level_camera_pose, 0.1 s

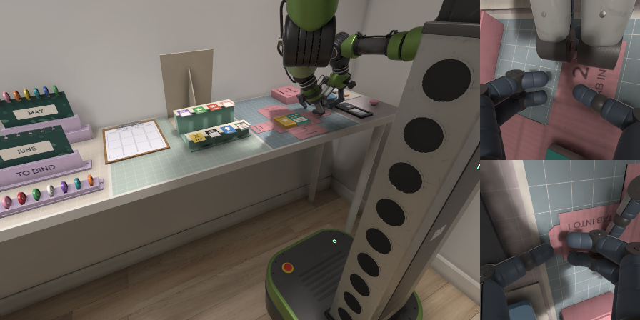R 348 386 962, -26 96 -13, -86 -29 -42, 13, tips 0 -15 130, 12 15 131, -12 15 131. L 279 384 955, 24 79 56, 52 39 -76, 25, tips 0 22 129, 12 -21 131, -12 -21 131. Base. Camera 1199, -2 55 84, 100 3 0
R587596490474596487414471458013t500500500i500500500m500500500 L570596489524579556552539424025t500500500i500500500m500500500 B500500500

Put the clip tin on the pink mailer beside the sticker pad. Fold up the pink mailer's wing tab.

R586599490474596488414471458013 L570599489523579556552539424026t500501500m500499500
